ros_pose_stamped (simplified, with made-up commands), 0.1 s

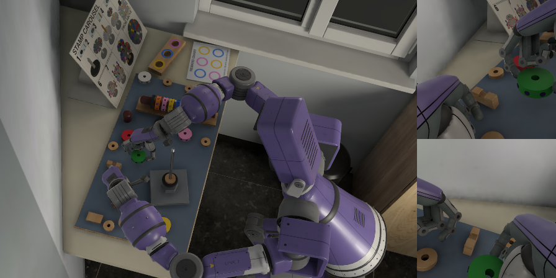R 640 -66 50, 3 34 -94, 100 -7 0, 30, tips 15 15 110, 16 78 110, 6 44 65, -10 41 57. L 661 30 32, -19 -28 -94, -82 58 0, 27, tips 16 -18 107, 16 -75 108, 6 -44 74, -10 -40 66. Base. Camera 390 740 1539, 2 -54 -84, -97 -21 12
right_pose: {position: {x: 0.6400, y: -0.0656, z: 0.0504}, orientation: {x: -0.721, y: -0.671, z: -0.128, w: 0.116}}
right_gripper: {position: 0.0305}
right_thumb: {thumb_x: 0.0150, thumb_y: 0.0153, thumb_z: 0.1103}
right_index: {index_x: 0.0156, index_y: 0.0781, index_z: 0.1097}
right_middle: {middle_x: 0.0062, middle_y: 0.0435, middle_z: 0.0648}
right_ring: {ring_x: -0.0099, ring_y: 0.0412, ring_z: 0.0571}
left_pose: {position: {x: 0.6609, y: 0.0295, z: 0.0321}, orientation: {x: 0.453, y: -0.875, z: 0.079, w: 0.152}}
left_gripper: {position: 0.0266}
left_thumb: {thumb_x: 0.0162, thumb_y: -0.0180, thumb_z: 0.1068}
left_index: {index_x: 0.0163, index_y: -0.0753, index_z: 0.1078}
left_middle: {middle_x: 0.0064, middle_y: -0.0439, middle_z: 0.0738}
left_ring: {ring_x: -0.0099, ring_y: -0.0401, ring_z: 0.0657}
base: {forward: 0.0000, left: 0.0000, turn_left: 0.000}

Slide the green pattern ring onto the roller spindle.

right_pose: {position: {x: 0.6247, y: -0.0572, z: 0.1050}, orientation: {x: -0.698, y: -0.694, z: -0.124, w: 0.122}}
right_gripper: {position: 0.0159}
right_thumb: {thumb_x: 0.0154, thumb_y: 0.0228, thumb_z: 0.1094}
right_index: {index_x: 0.0165, index_y: 0.0704, index_z: 0.1083}
right_middle: {middle_x: 0.0062, middle_y: 0.0445, middle_z: 0.0631}
right_ring: {ring_x: -0.0099, ring_y: 0.0413, ring_z: 0.0569}
left_pose: {position: {x: 0.6608, y: 0.0297, z: 0.0324}, orientation: {x: 0.453, y: -0.875, z: 0.080, w: 0.152}}
left_gripper: {position: 0.0270}
left_thumb: {thumb_x: 0.0158, thumb_y: -0.0180, thumb_z: 0.1073}
left_index: {index_x: 0.0163, index_y: -0.0746, index_z: 0.1076}
left_middle: {middle_x: 0.0065, middle_y: -0.0440, middle_z: 0.0736}
left_ring: {ring_x: -0.0099, ring_y: -0.0402, ring_z: 0.0654}
base: {forward: -0.0002, left: 0.0002, turn_left: 0.000}
